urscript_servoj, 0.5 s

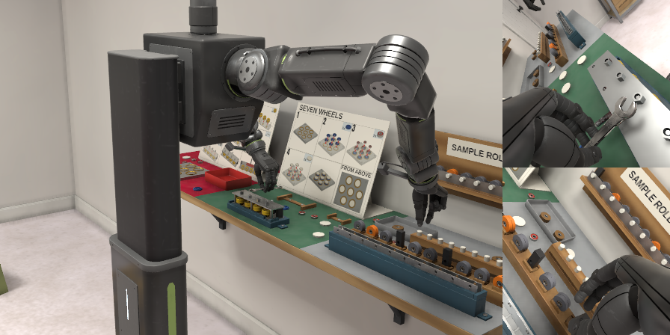R joints -20 102 -21 119 42 -16 49, 401 -379 151, 0 0 -100, 96 29 0, 16, tips 12 25 104, 20 54 105, 5 54 106, -8 33 55, -18 33 50. L joints 11 48 -26 99 -99 69 112, 414 233 69, 3 0 -100, -9 100 0, 6, tips 12 -30 104, 20 -49 104, 5 -49 105, -8 -35 47, -17 -32 45. Torso joints 825. Base. Camera -706 -1219 640, 57 78 -27, 81 -59 1
servoj([-0.3469, 1.7726, -0.3617, 2.0770, 0.7258, -0.2864, 0.8546]) # right
rq_move(203) # right
set_thumb([0.012, 0.025, 0.104]) # right
set_index([0.020, 0.054, 0.105]) # right
set_middle([0.005, 0.054, 0.106]) # right
set_ring([-0.008, 0.033, 0.055]) # right
set_little([-0.018, 0.033, 0.050]) # right
servoj([0.1899, 0.8344, -0.4523, 1.7304, -1.7341, 1.2107, 1.9504]) # left
rq_move(236) # left
set_thumb([0.012, -0.030, 0.104]) # left
set_index([0.020, -0.049, 0.104]) # left
set_middle([0.005, -0.049, 0.105]) # left
set_ring([-0.008, -0.035, 0.047]) # left
set_little([-0.017, -0.032, 0.045]) # left
set_torso([0.825])
set_base([0.000, 0.000, 0.0000])

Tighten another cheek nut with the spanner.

servoj([-0.3483, 1.7728, -0.3603, 2.0766, 0.7268, -0.2861, 0.8538]) # right
servoj([0.0632, 0.8690, -0.4051, 1.8413, -1.8251, 1.0292, 1.9158]) # left
rq_move(255) # left
set_thumb([0.013, -0.043, 0.099]) # left
set_index([0.019, -0.044, 0.103]) # left
set_middle([0.005, -0.042, 0.102]) # left
set_ring([-0.009, -0.034, 0.047]) # left
set_base([0.000, 0.000, 0.0001])
